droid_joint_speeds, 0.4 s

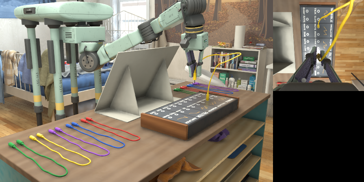R joints -24 117 93 54 -105 -108 -119, 847 -14 188, 0 18 -98, 100 0 0, 10. Torso joints 599. Base. Camera 1338 -927 368, -64 73 -24, 76 65 0

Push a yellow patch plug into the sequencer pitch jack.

[-0.12, 0.07, 0.50, 0.41, -0.36, 0.53, -0.12, 0.95, 0.001, 0.000, 0.000, 0.000]
